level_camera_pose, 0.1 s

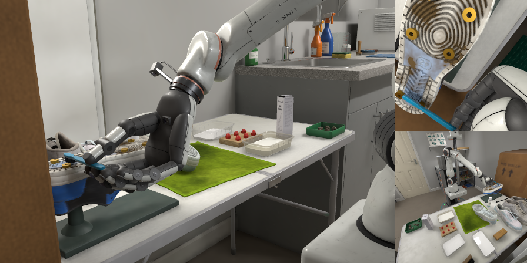R -172 204 606, -77 11 -63, 11 99 4, 0, tips 21 54 176, 30 74 178, 6 75 178, -18 74 173, -39 74 155. Base. Camera 1072, -1 24 97, 100 3 0
R457551402423511437511599504000t500500500i500500500m500500500r500500500l500500500 B500500500

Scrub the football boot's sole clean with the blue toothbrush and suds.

R457546402423511437511599504000t501542480i497471486m500493497r502491496l500501500
